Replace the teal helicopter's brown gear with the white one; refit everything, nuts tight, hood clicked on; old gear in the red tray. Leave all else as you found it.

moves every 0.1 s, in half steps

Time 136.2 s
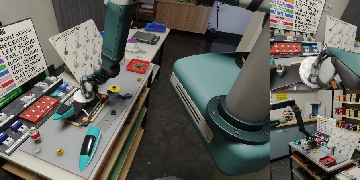C538 R446627396465591479449500586010t518529607i518564608m507545563e506498370

R500482500t500498500i500502500
R500464500t499495501i499504500
R500442500t499490501i499511499m500499503
R503432502t498490501i498511499m500499507
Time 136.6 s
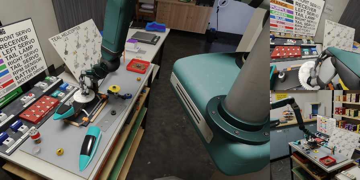C538 R446619397465591479449500586021t516521608i517572608m507544564e508491369

R514442515501502498500t499494499i499508499m500498507
R529462532502504497500i500503500m499500506
R552488559502508494500m499500505
R572508586504512491500
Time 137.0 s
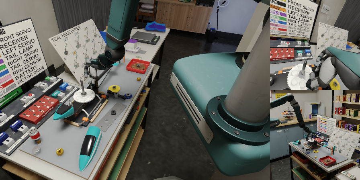C538 R454613405467593483453500588027t516518607i516577608m506543573e513483371

R585528599504514491500m500500502
R589542604504516491500
R587556603504514491500
R581568594504512491500
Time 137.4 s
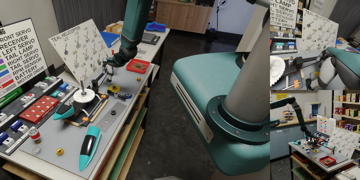C538 R471622426472595488462500593027t516518607i516577608m506543574e520489383

R563580572503510492500
R542586545
R521580522501504498500
R510564510
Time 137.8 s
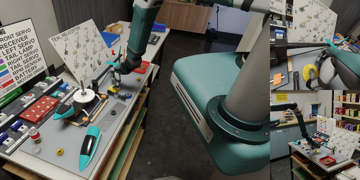C538 R478639434474596490466501594027t516518607i516577608m506543574e523504391

R505536503
hold
hold
hold
R502512501t501505500i500495500
